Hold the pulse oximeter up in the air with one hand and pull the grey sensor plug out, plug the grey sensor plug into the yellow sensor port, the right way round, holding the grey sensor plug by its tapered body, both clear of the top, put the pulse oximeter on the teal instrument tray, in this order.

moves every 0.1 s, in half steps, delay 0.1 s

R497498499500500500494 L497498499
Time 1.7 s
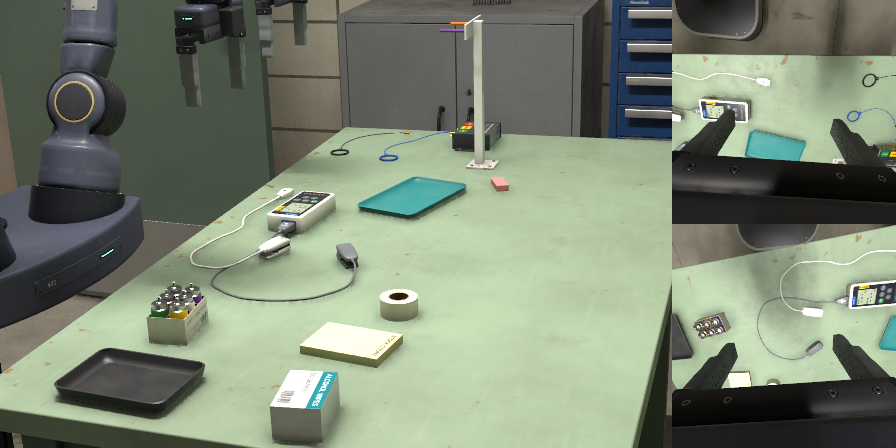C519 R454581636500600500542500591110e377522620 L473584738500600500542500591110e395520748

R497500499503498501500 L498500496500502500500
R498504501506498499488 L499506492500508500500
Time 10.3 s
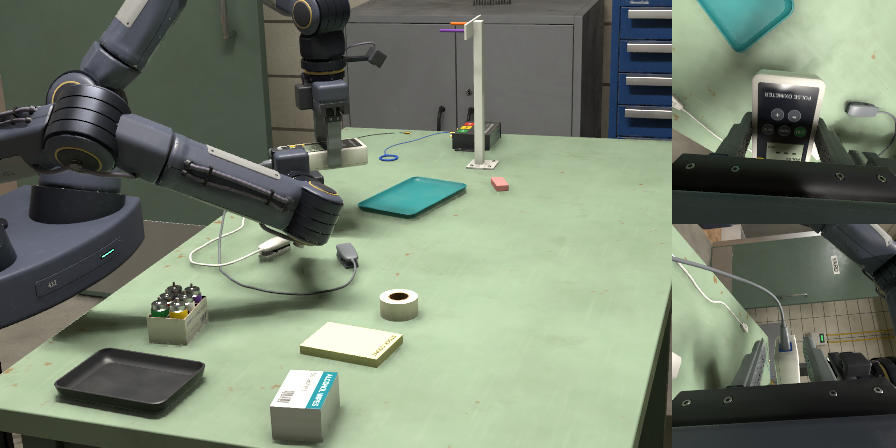C519 R471615663474500597500400500042e417579592 L491617676500600500526500403065e439534731

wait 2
R496496500
hold
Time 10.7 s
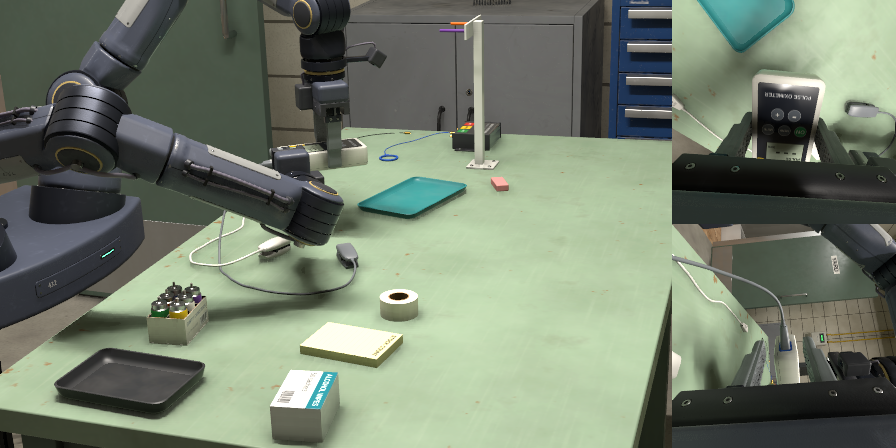C519 R471615663474500597500400500042e417579592 L491617676500600500526500403065e439534731

hold
hold
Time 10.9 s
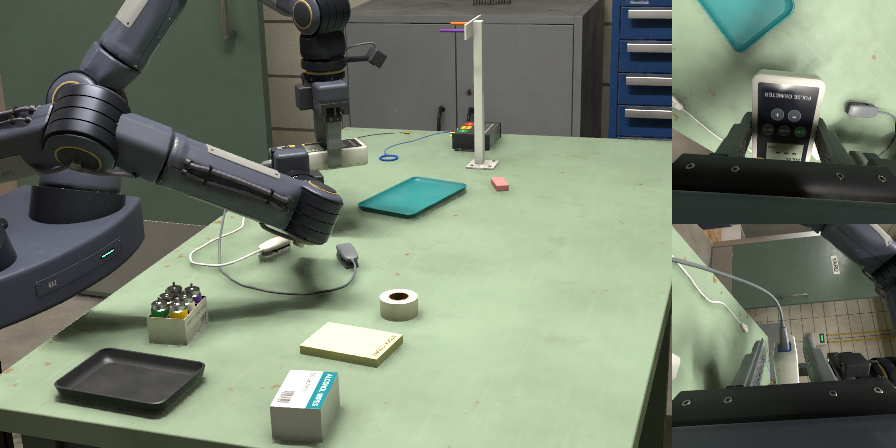C519 R471615663474500597500400500042e417579592 L491617676500600500526500403065e439534731

R494498507
R491498515499500498488
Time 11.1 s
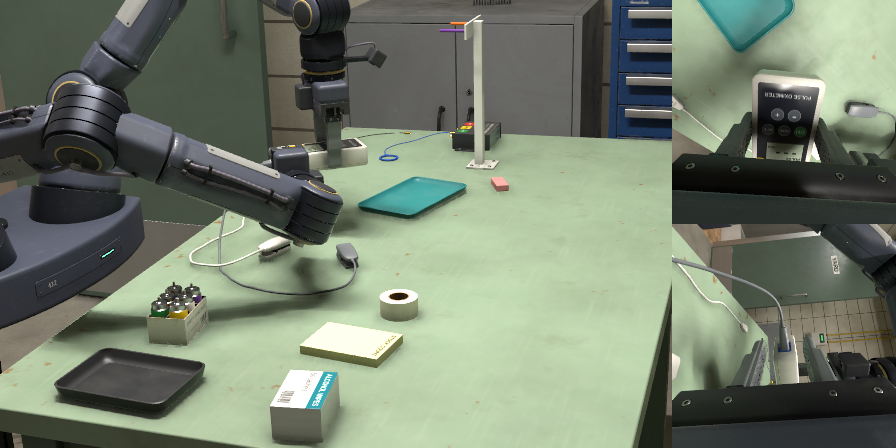C519 R471615663474500597500400500042e417579592 L491617676500600500526500403065e439534731

R488498527
R487498534499498498482
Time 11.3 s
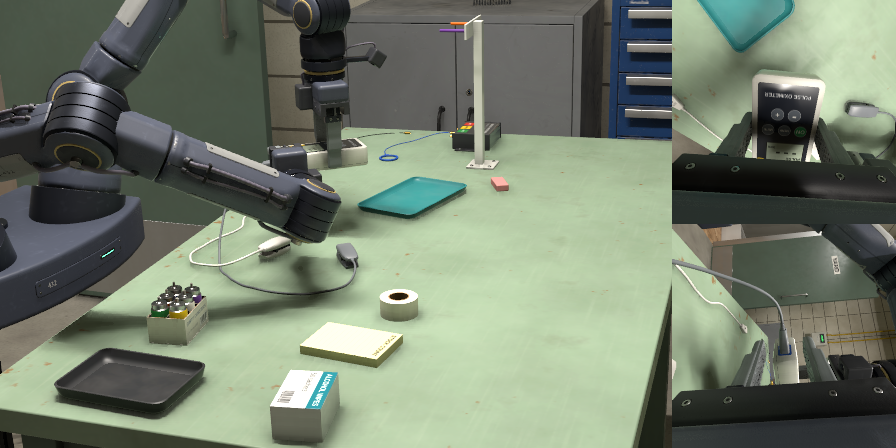C519 R470615666475500597500400500034e417578593 L491617676500600500526500403065e439534731

R486500537
R490500531
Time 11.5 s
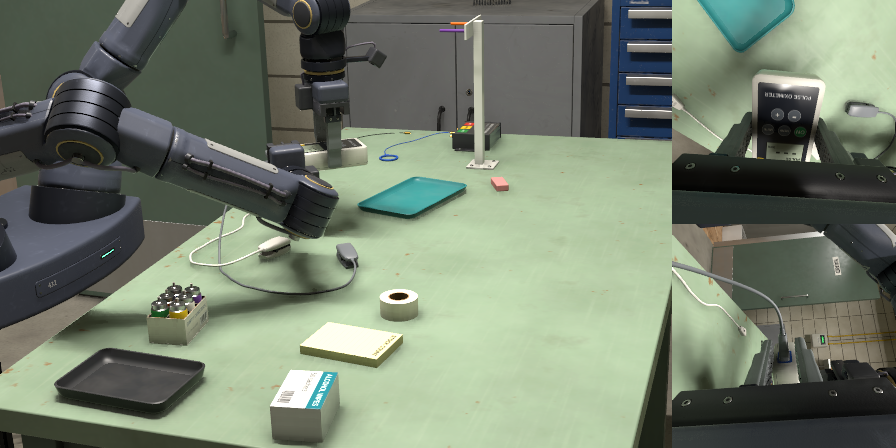C519 R469615670474500596499400500024e418577594 L491617676500600500526500403065e439534731

R491498524
R493498514
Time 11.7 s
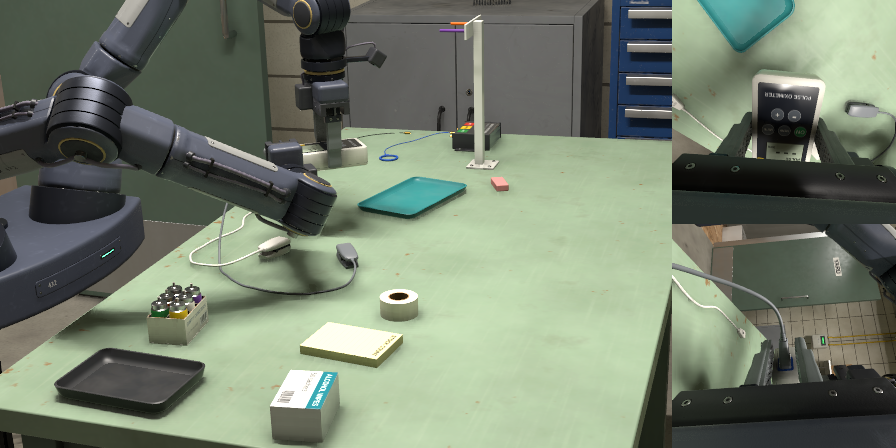C519 R468615672474500596499400500024e418577595 L491617676500600500526500403065e439534731

R496498506
hold
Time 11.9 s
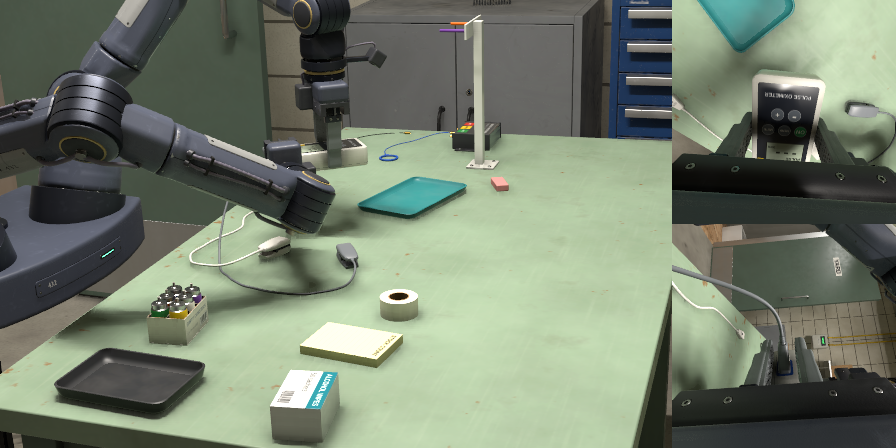C519 R468615673474500596499400500024e418576595 L491617676500600500526500403065e439534731

R498500501500500500476
hold
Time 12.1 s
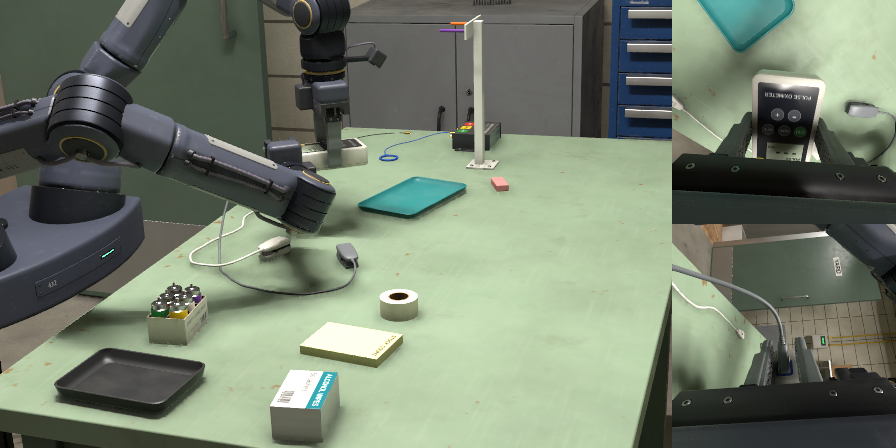C519 R468615673474500596499400500024e418576595 L491617676500600500526500403065e439534731

hold
R497498499
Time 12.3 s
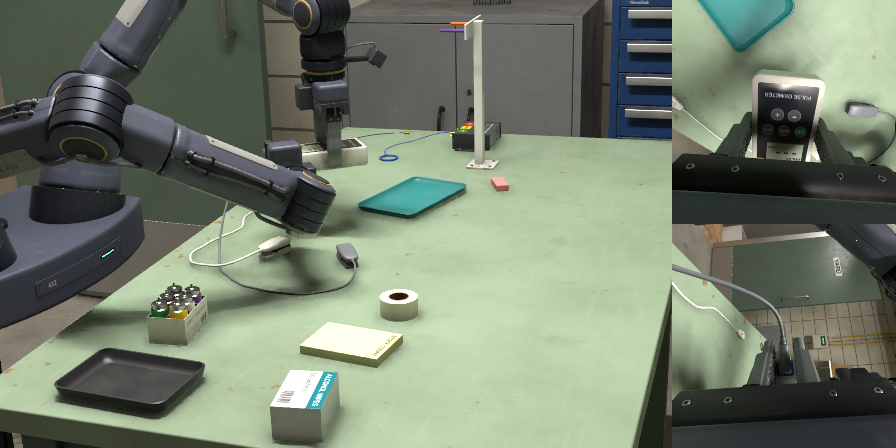C519 R468615673474500596499400500012e418577595 L491617676500600500526500403065e439534731

hold
hold
hold
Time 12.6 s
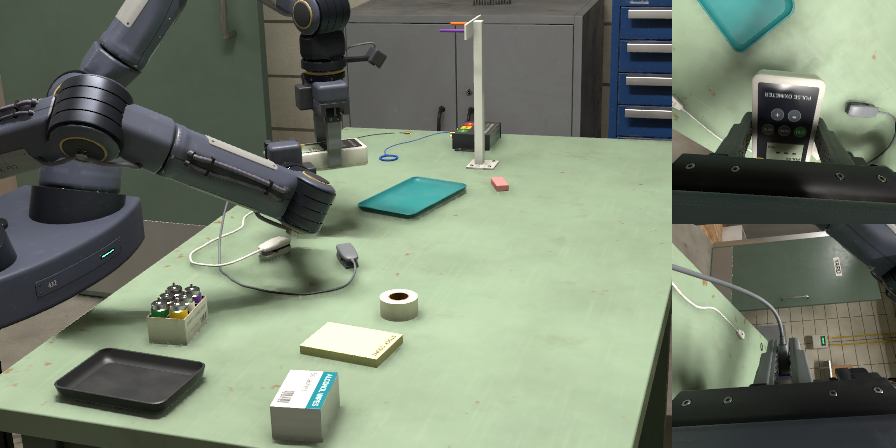C519 R468615673474500596499400500011e418577595 L491617676500600500526500403065e439534731

hold
R492498497
R485498496
R478498495
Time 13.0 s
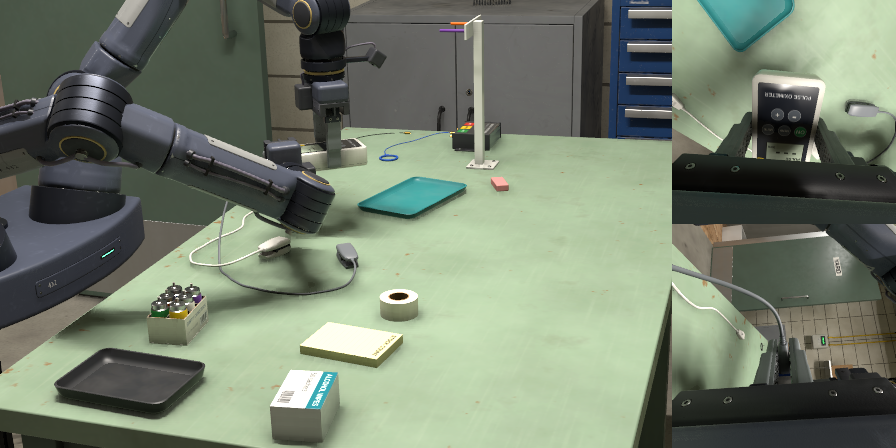C519 R467615673474500597499400500011e417576594 L490617676499600500526500403065e439534731

R471498493 L503496503500500500500
R465500491e487480490
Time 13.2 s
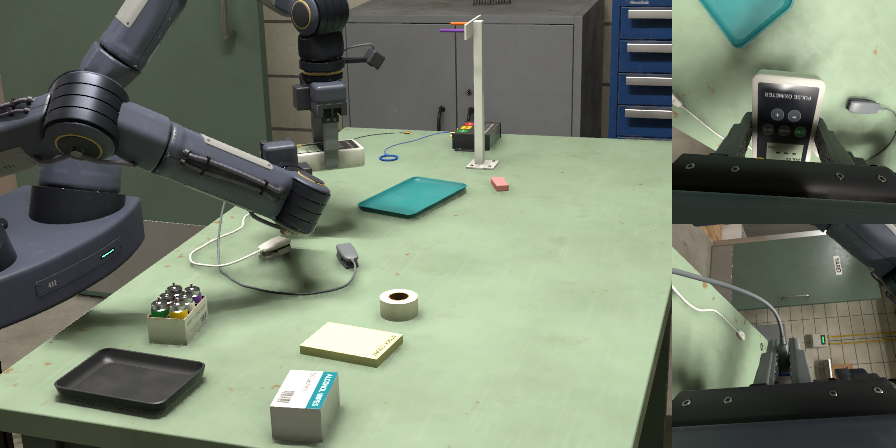C519 R466615673475500597499400500011e417575593 L489617675498600499525500403065e440534731

R461500491e486480489
R473498493
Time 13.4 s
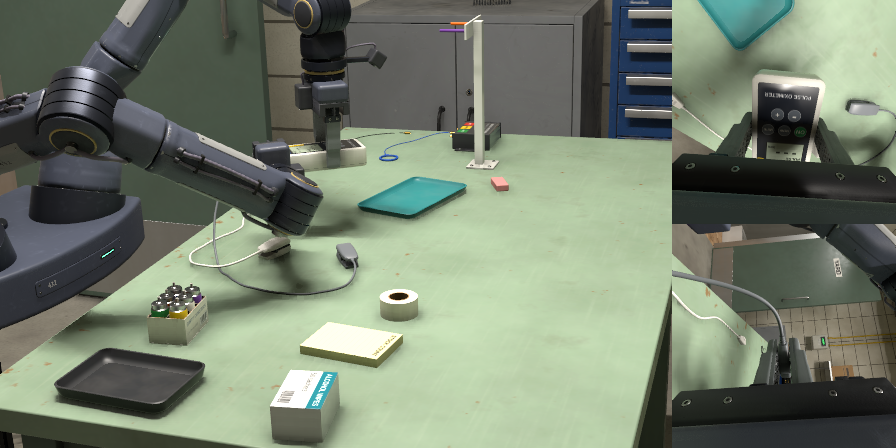C519 R462615672474500597499400500011e415572592 L491617676499600500526500403065e440534731

R482498495
hold
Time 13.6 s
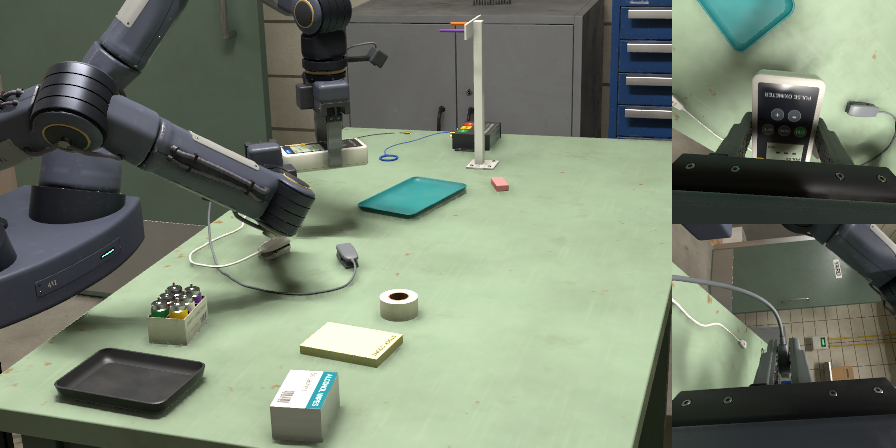C519 R460615671474500596500400500011e414571591 L491617676499600500526500403065e440534731

R496498500
R497498499
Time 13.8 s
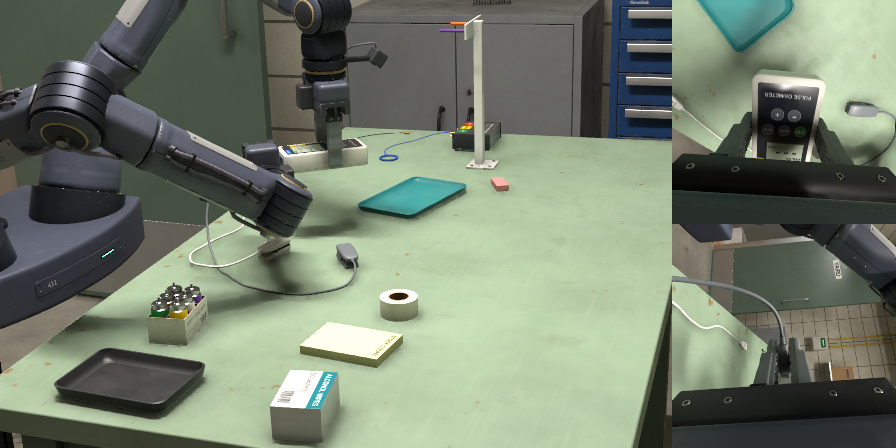C519 R460615671474500596499400500011e414571591 L491617676499600500526500403065e440534731

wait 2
R499498503500504500500 L496498500500496500500
R499498507500510500500 L495498502500492500500
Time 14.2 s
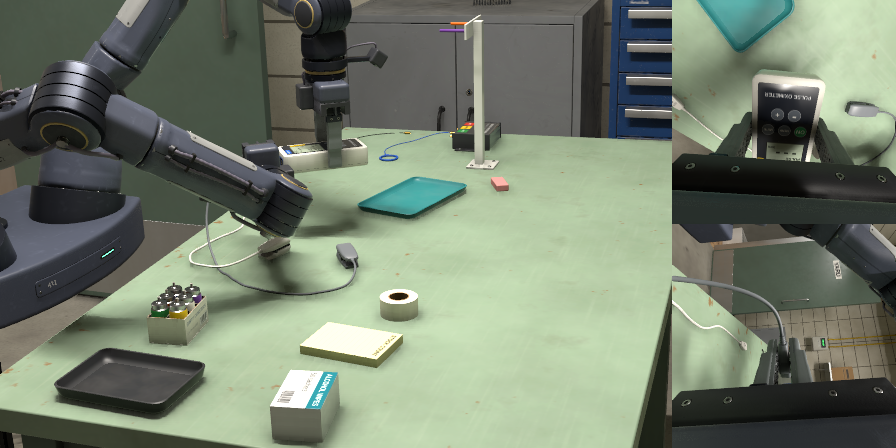C519 R460615671474500597500400500011e414571591 L491617676499600500527500404065e440534731

R499498512500516500500 L494496505500484500500
R500498515500522500500 L493496508502478499500
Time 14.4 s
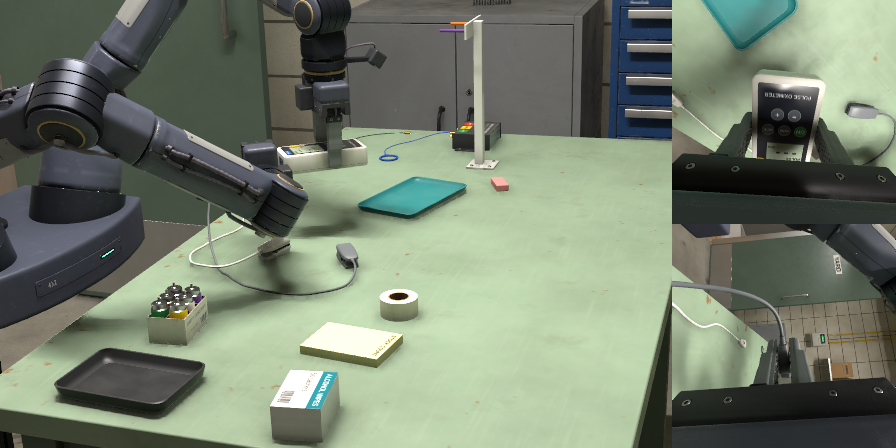C519 R460615672480500598500400500011e413570589 L491617677499600500531500405065e439534731

R503498521502530499500 L491496509502470499500
R504498524503536501500 L490496511500466500500
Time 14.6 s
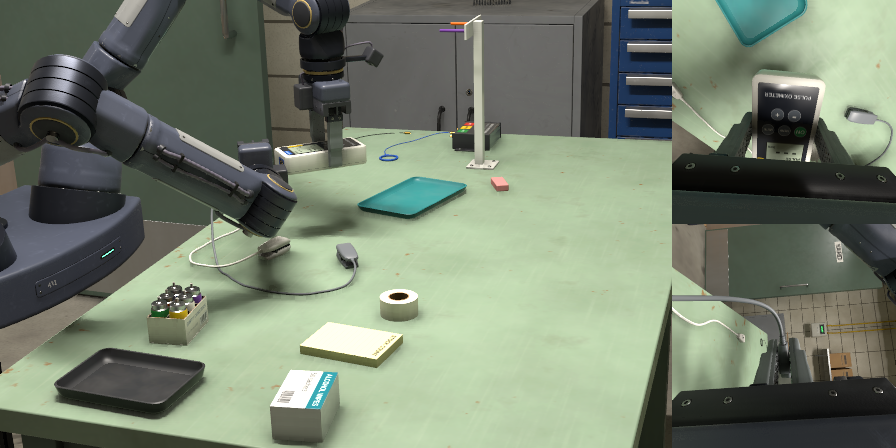C519 R461615675490500599499400500011e410568587 L490617678499600500541501409065e438533731

R506498524501536502500 L490496511500464500500
R510498522500536500500 L487498510500464500500
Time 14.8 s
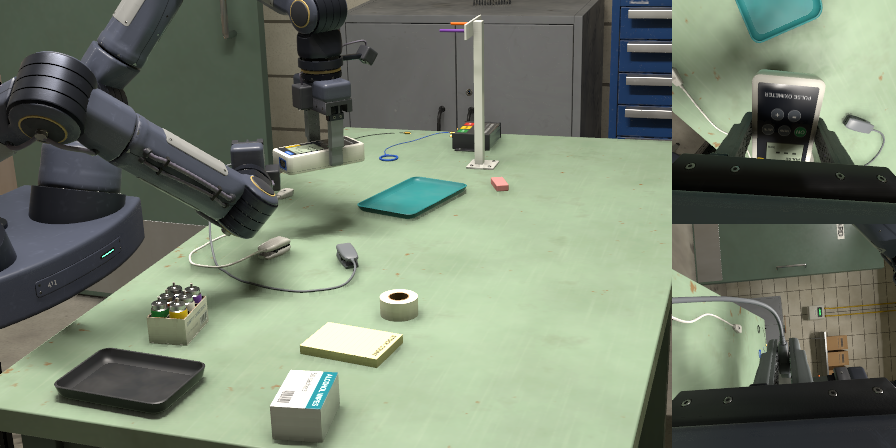C519 R461615677503499600500400499011e408567585 L489617679499600500553500415065e437532731

R512498523500538500500 L486498508500462500500
R514498522500538500500 L486496508500462500500
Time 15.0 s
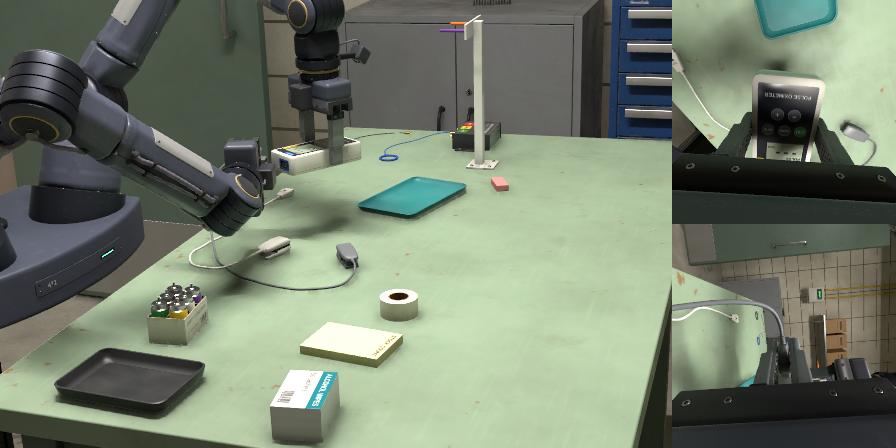C519 R463615680516499599500400499011e406566582 L488617680499600500564500423065e435531732

R515498519500538500500 L485496507500464500500
R516500517500538500500 L485496507500464500500
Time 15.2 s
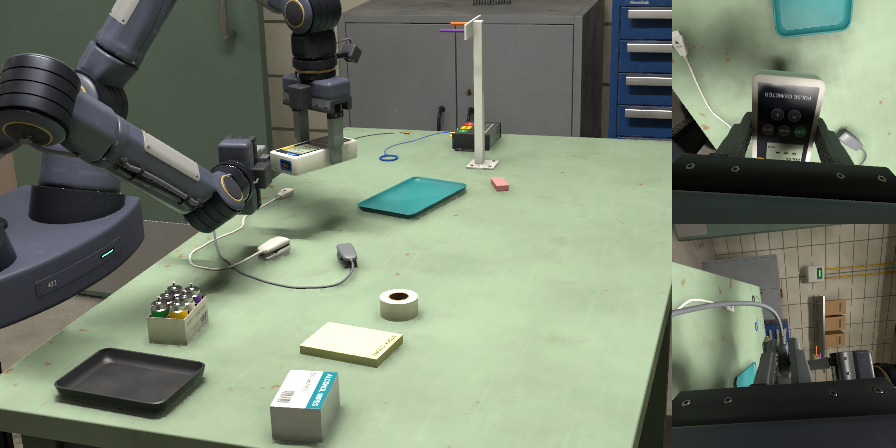C519 R465615682529499596500400499011e405568580 L487617681499600500574500432065e434530732

R516500512500532500500e498526481 L487498506500470500500
R515498509500526500500e501524488 L489498505500474500500
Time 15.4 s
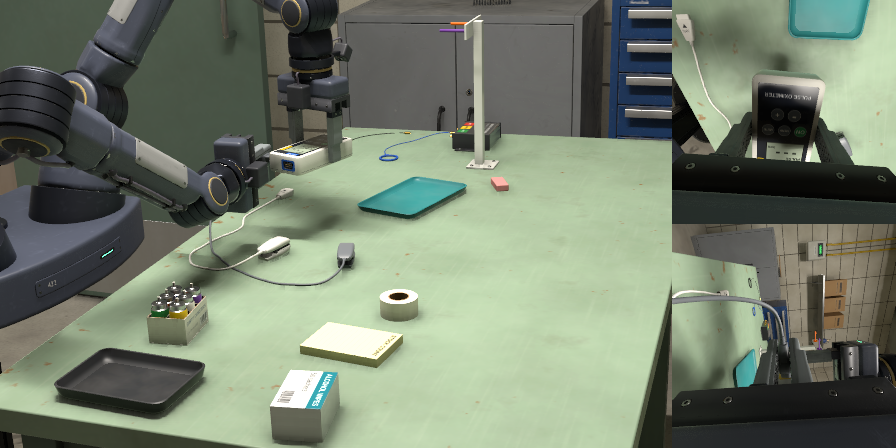C519 R467615683541499591500400499011e405571578 L485617681499600500581500441065e433530732

R510498509500520500500 L491498504500480500500
R506500504500514500500 L492496501500488500500
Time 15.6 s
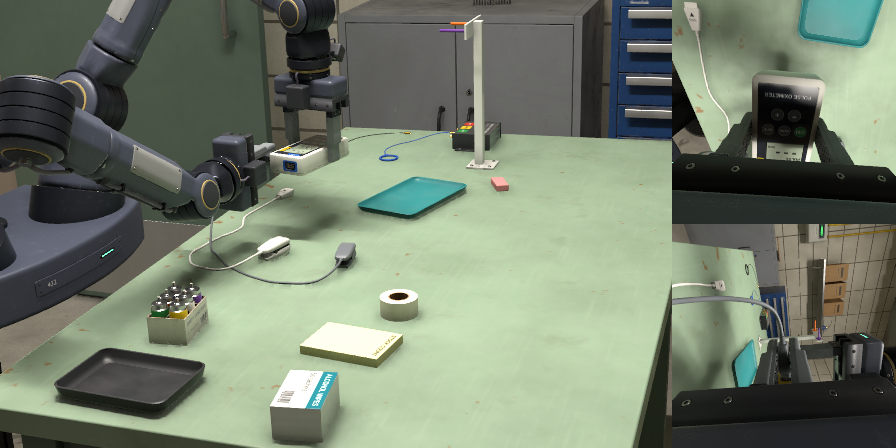C519 R468615684547499588500400499011e405573577 L485617682499600500585500448065e432529732

L496496500500494500500
hold
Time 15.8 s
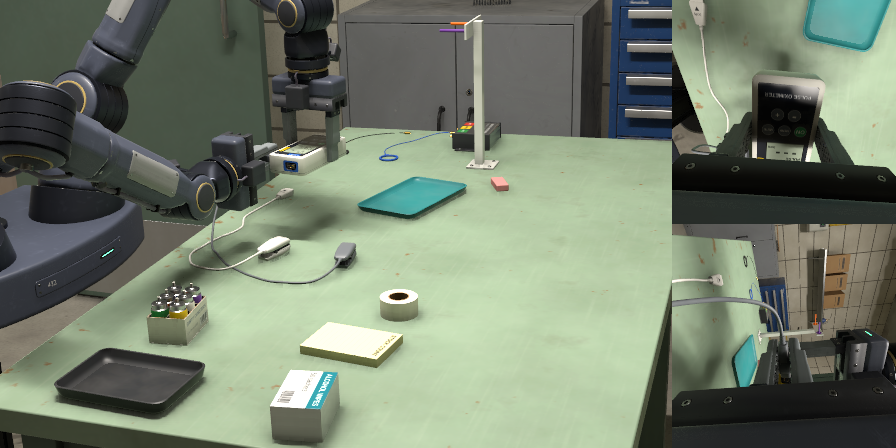C519 R469615684550499587500400499011e405574577 L484617682499600500587500450065e432529732

hold
hold
R500498500
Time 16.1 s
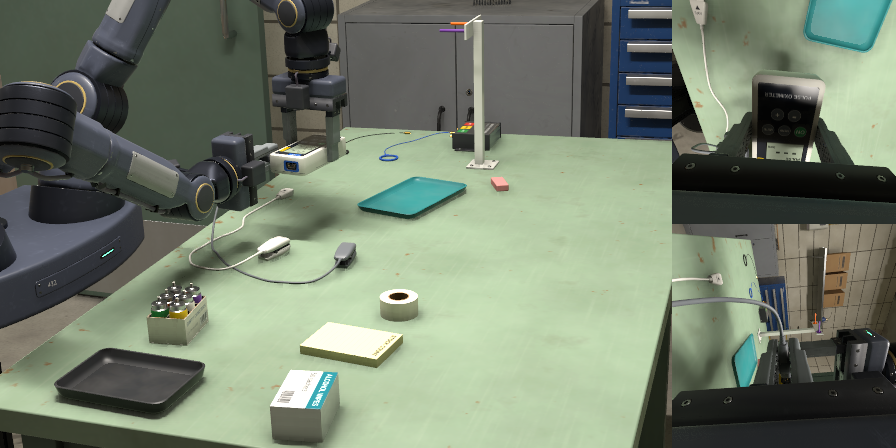C519 R469615684550499587500400499011e405574577 L484617682499600500587500450065e432529732

R500498500497500499500
R502498499
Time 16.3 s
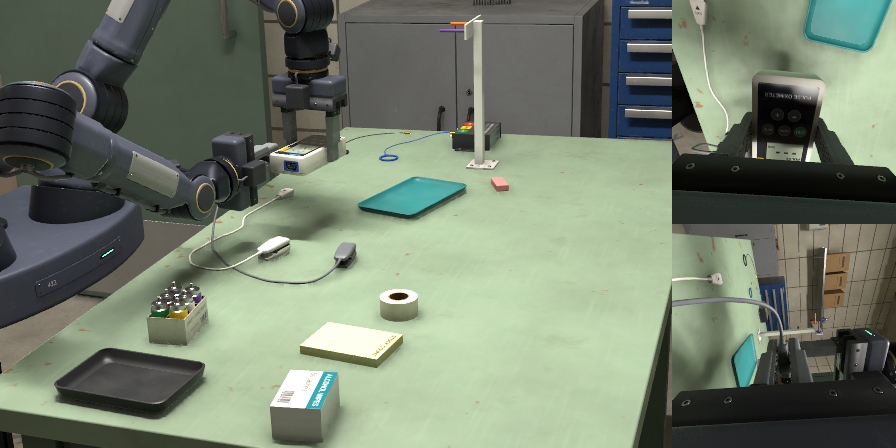C519 R469615684550500587500400500011e405573577 L484617682499600500587500450065e432529732

R503498497
R506498495
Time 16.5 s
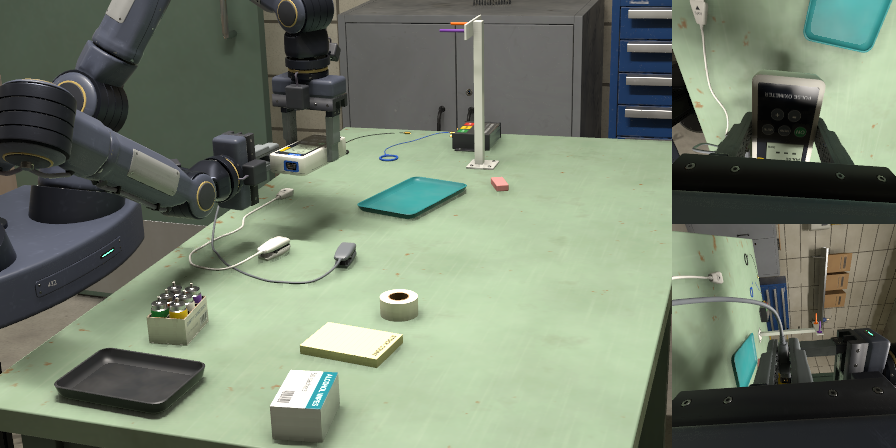C519 R469615684550500587500400500011e405573577 L484617682499600500587500450065e432529732

R510498493
R517498488499498498500
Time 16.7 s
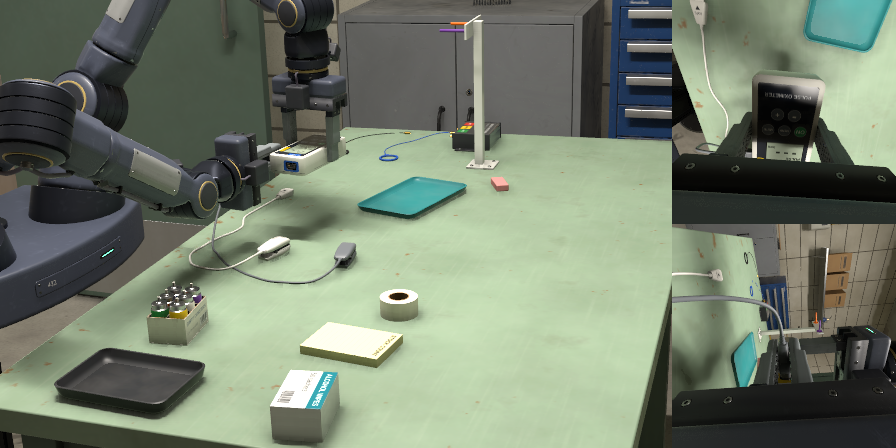C519 R470615683550500587500400500011e405573577 L485617682500600500587500450065e432529732

R525498482498494496500
R530498478498496496500 L492498501
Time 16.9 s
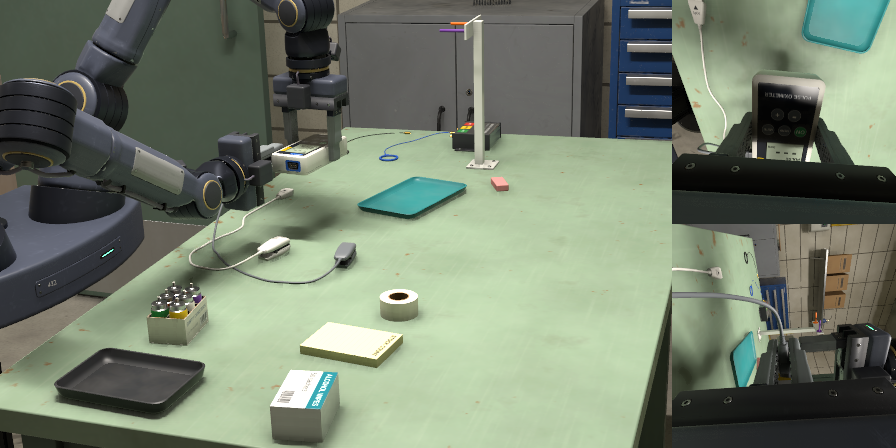C519 R472615682547500588498400501011e405573577 L486617681501600499588499452065e432529732

R531498477497498497500
R527498481
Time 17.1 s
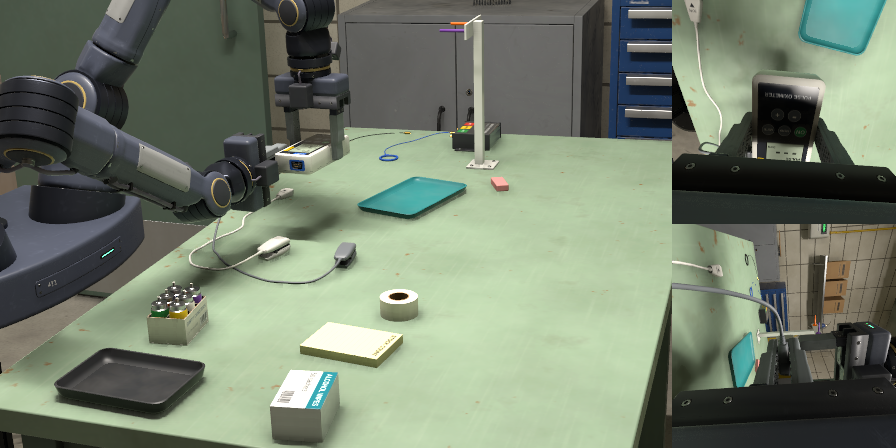C519 R473615681545500589497400501011e405572578 L486617681502600498588497453065e432529732

hold
hold
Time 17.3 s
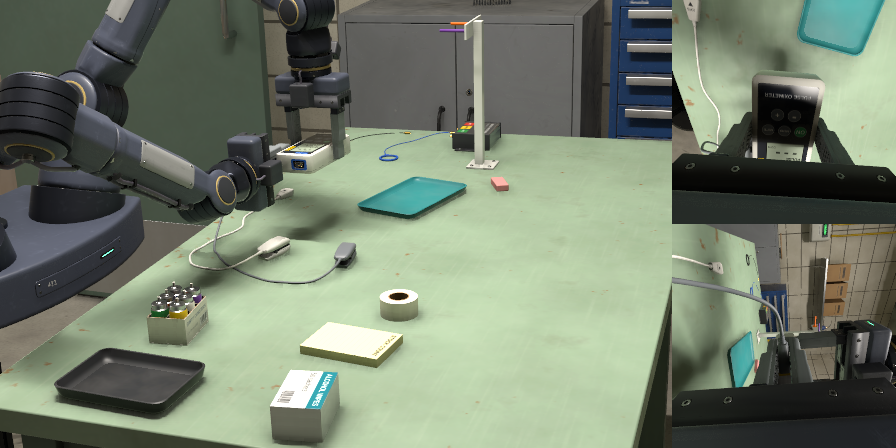C519 R474615681544500590497400502011e406571578 L487616681503600498588497453065e432529732

R513500490501506502500
R506500495501508502500
R497500499501508502500
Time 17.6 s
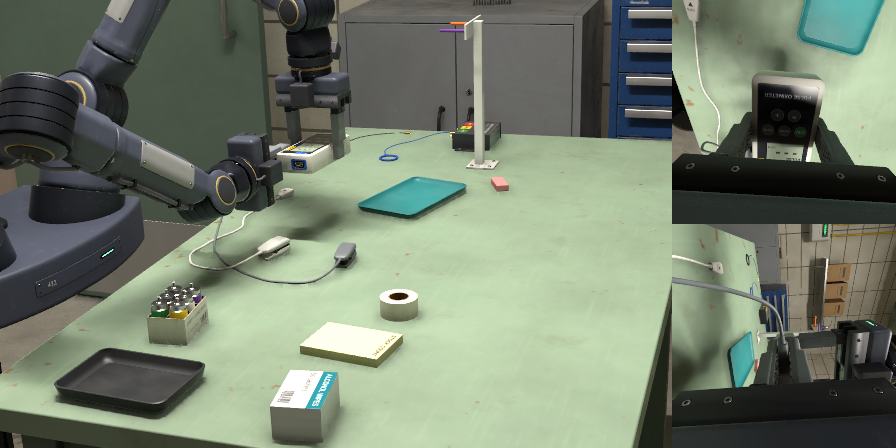C519 R474615681545500589498400501011e405572578 L486617681502600499588497453065e432529732

R489500505501508502500
R486498508501506502500
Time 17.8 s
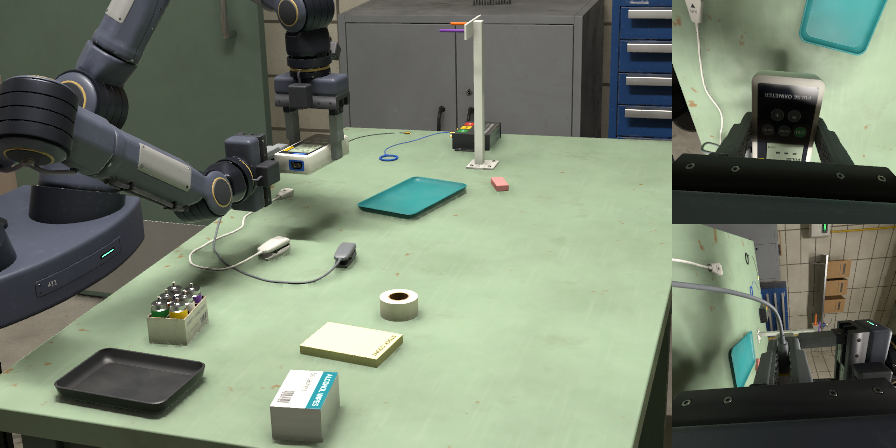C519 R473615682547500588499400501011e405573577 L485617681501600499587499452065e432529732

R486498508501504502500
R490498507
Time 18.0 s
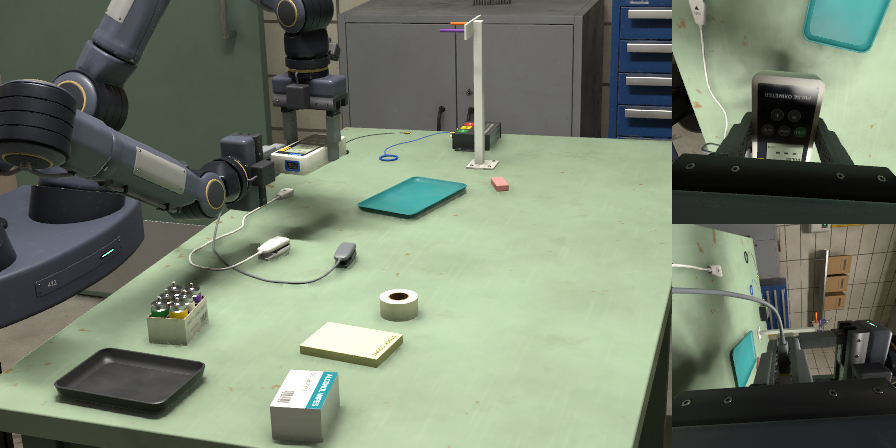C519 R471615682549500587500400501011e405573577 L484617682499600500586500450065e432529732

hold
hold
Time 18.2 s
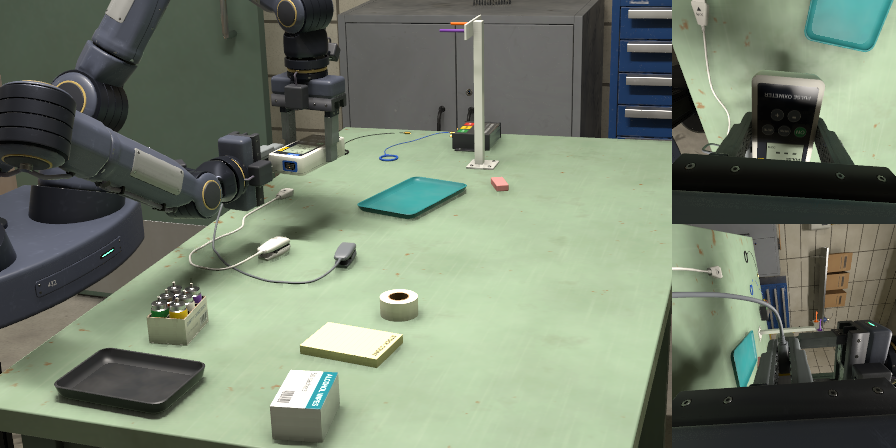C519 R471615683550500587500400500011e405573577 L484617682499600500586501449065e432529732

R495498502499500498531
R496498502
R498498501
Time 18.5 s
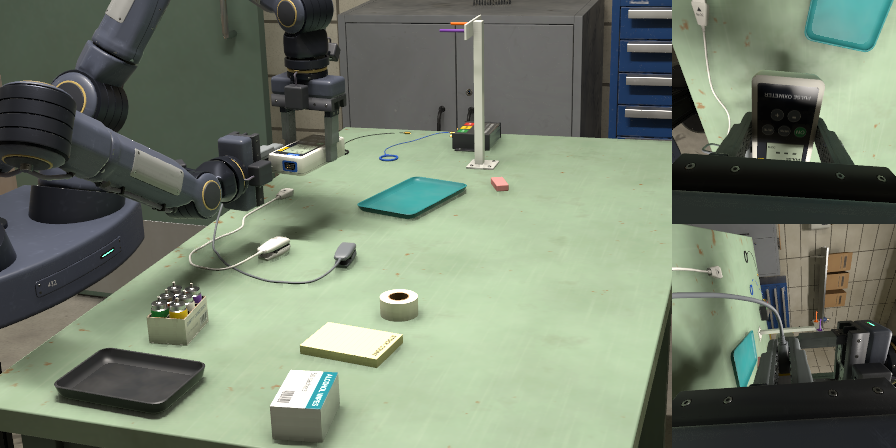C519 R471615683550500587500400501012e405573577 L484617682499600500586501449065e432529732

R500498500500500500526
R501498497
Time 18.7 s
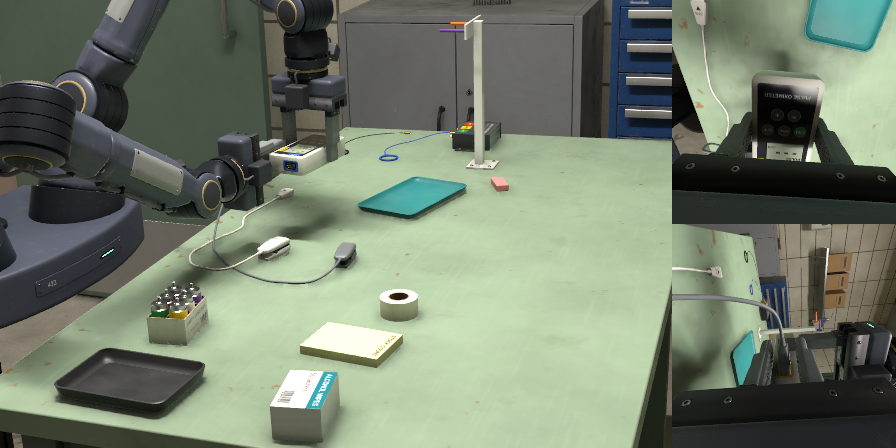C519 R471615683550500587499400501040e405573577 L484617682499600500587501450065e432529732

R498498496500500500507
R490498487
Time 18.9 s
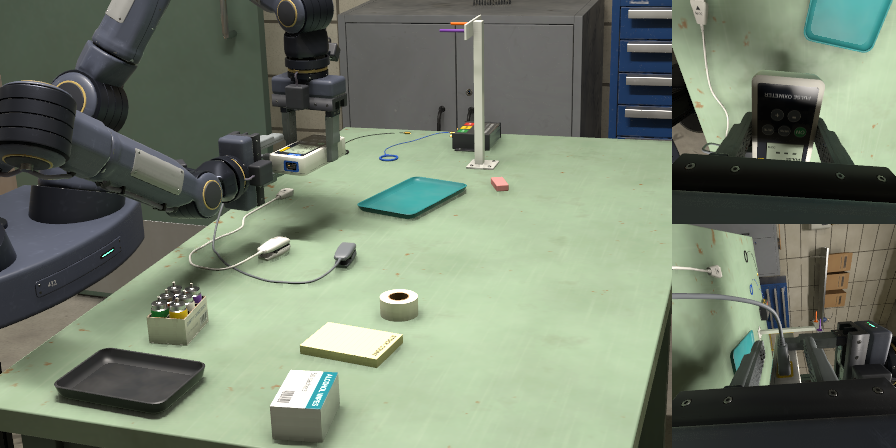C519 R472615683550500587500400501050e405573577 L484617682499600500587500450065e432529732

R480500474500500500506
R469498455
